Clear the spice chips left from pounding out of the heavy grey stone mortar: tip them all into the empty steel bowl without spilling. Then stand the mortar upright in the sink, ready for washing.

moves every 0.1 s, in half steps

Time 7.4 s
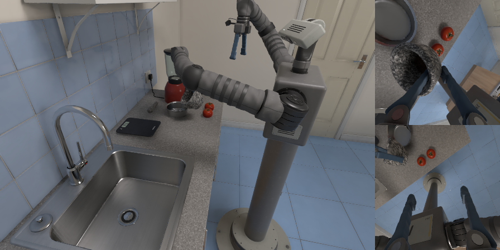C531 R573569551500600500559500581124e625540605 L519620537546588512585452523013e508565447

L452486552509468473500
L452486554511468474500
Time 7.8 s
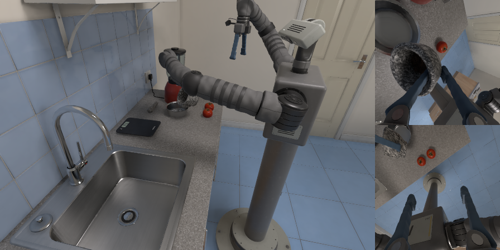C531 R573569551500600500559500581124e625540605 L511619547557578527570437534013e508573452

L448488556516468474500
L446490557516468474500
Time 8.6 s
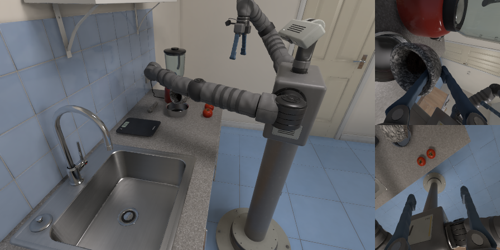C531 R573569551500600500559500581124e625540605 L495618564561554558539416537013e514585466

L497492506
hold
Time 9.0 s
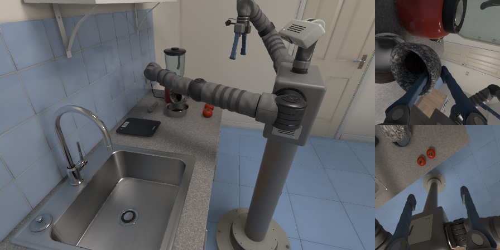C531 R573569551500600500559500581124e625540605 L495618564561553559538415537013e515586467

hold
hold
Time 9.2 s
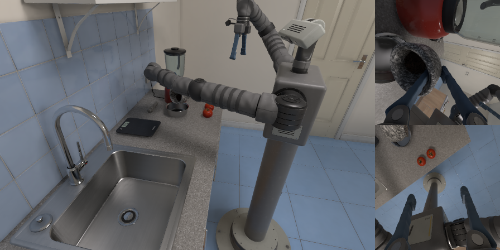C531 R573569551500600500559500581124e625540605 L495618564561553559538415537013e515586467

hold
L499494498
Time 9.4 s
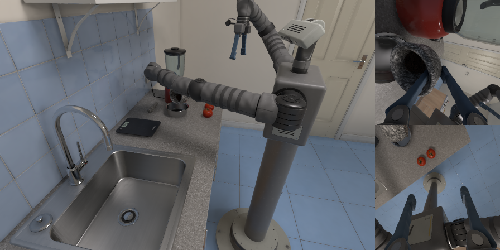C531 R573569551500600500559500581124e625540605 L495618564561553559538415537013e515586467

hold
hold
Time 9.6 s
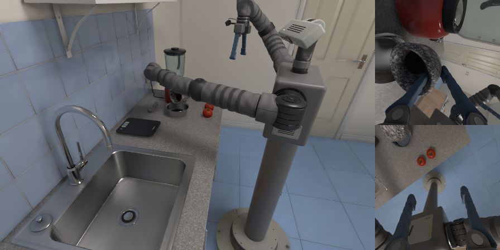C531 R573569551500600500559500581124e625540605 L495618564561553559538415537013e515586467

hold
hold
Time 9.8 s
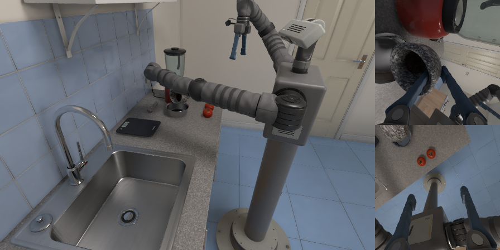C531 R573569551500600500559500581124e625540605 L495618564561553559538415537013e515586467

L497492499506498495500
L496490497512494489500
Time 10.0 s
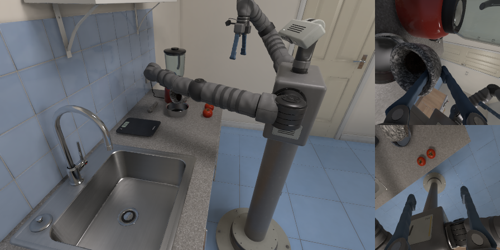C531 R573569551500600500559500581124e625540605 L495618565562551560537414536013e515586467

L491488496521492480500
L489486492527490475500
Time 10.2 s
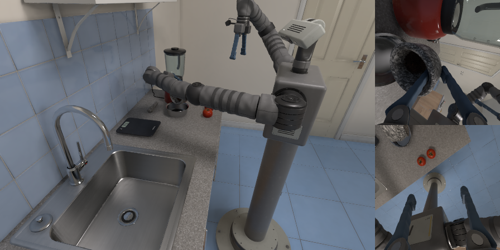C531 R573569551500600500559500581124e625540605 L494618564563543565531410531013e513589463

L489484492530488471500
L489484492528488472500
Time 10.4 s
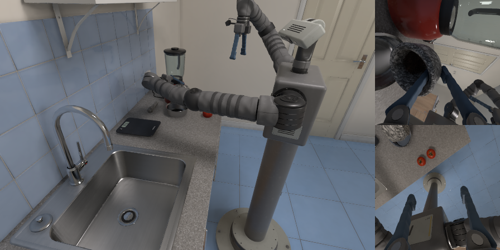C531 R573569551500600500559500581124e625540606 L493617564564532570522405524013e510594459

L488482490527490475500
L489484492527490477500
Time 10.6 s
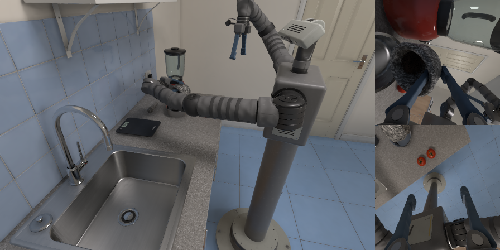C531 R573569551500600500559500581124e625540606 L492616563563522574514402517013e509598455

L491486491524492481500
L492490493522492482500
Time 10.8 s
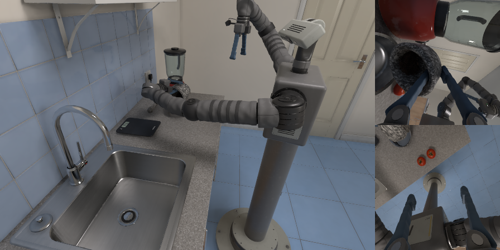C531 R573569551500600500559500581124e625540606 L492616563562514577509401511013e509603452

L494490492520494483500
L494492492519494484500
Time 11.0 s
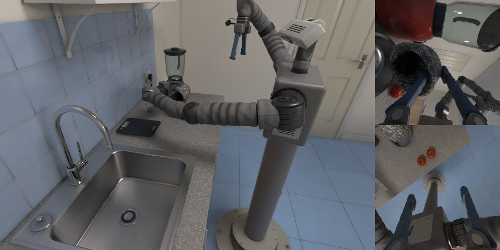C531 R573569551500600500559500581124e625540605 L491615562561506579504400505013e509606451

L494492492519494485500
L493492490519494485500
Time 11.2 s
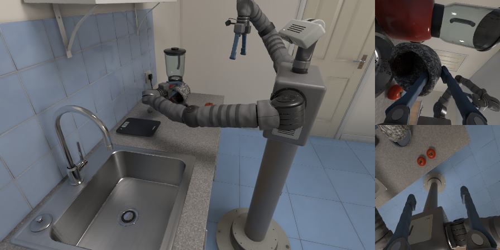C531 R573569551500600500559500581124e625540605 L490615562560500580500400500013e509609449

L493492490519494485500
L493492490521494485500
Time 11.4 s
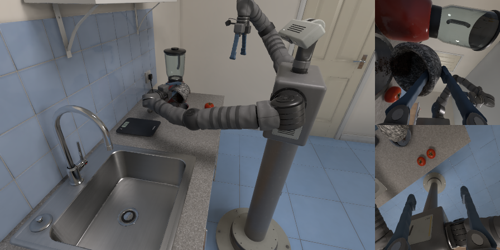C531 R573569551500600500559500581124e625540605 L489615561558493581496400495013e509612448

L494494489521494485500
L494494489521494485500
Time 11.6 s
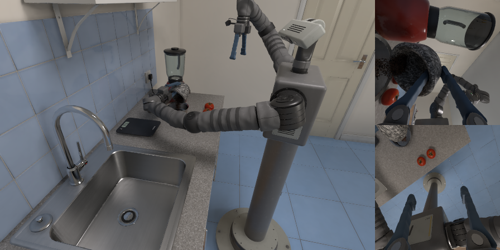C531 R573569551500600500559500581124e625540605 L489615560557488581493401490013e510615447

L492494488519494485500
L492494488520494487500
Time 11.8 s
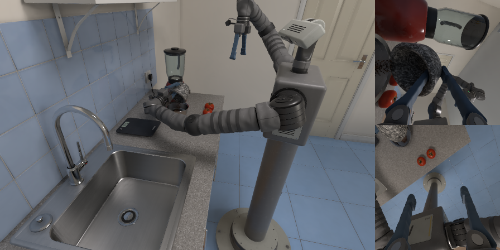C531 R573569551500600500559500581124e625540605 L488615559554480582489402484013e511618446

L492494488522494486500
L494496488522494486500
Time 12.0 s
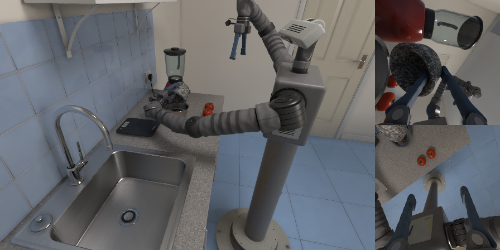C531 R573569551500600500559500581124e625540605 L487615558552474581486404478013e512621446

L494492488522494486500
L494488488520494487500
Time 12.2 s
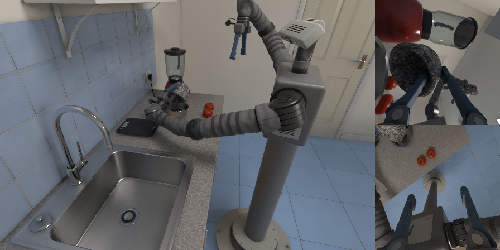C531 R573569551500600500559500581124e625540605 L486615557549468581483405472014e513624446

L497484490517496489500
L498484492513498491500
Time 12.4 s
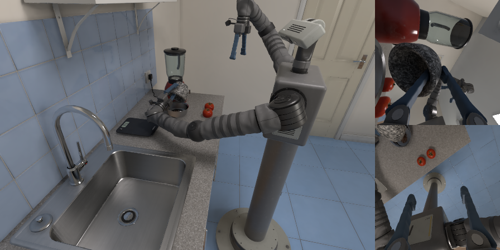C531 R573569551500600500559500581124e625540605 L486614556548464580482407469014e514626446

hold
hold
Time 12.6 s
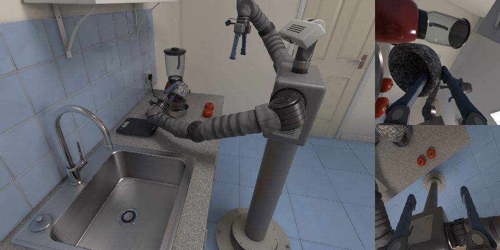C531 R573569551500600500559500581124e625540605 L486614555547461579480408467013e514626446

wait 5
L503492501
hold
hold
L502492499
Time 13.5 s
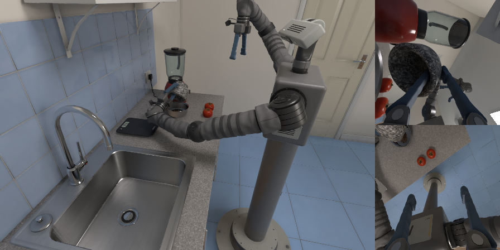C531 R573569551500600500559500581124e625540605 L486614556547461579480408467013e514626446

hold
hold
